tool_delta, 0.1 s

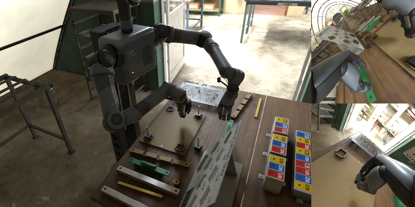R 108 818 1078, 1 100 -1, 46 0 89, 26, tips 16 25 123, 25 67 125, 6 68 125, -14 61 121. L 333 793 1011, 0 100 0, 47 0 88, 54, tips 17 -12 124, 27 -81 125, 6 -82 125, -16 -82 121. Base. Camera 893, -4 57 82, 100 6 0

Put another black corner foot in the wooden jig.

R546530500500500500485t505528490i499482494m500488496r500500500 L500500500500500500501t500500500i500500500m500500500r500500500 B500500500
